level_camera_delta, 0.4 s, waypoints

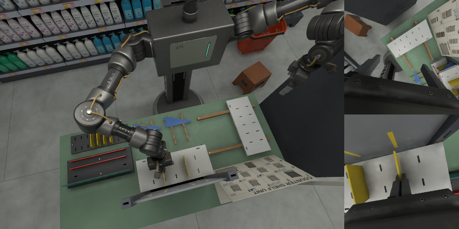R -55 916 51, 9 93 -37, -97 0 -23, 3. L 516 681 417, 0 100 0, -52 0 -85, 110. Base. Camera 1109, -1 93 36, 100 1 0

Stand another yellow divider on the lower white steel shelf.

R501512500499500500497 L500500501 B500500500
